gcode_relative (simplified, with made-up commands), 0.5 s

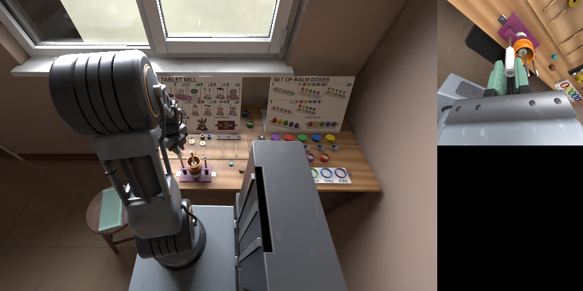R 112 -317 955, 0 0 -100, -57 -82 0, 17. Base. Head -89 54. Camera -59 94 1547, 1 -58 -81, -100 -2 0

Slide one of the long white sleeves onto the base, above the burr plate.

G91 G1 X-0.1 Y0.1 Z-49.0 A0.0 B0.0 C0.0 S10.0
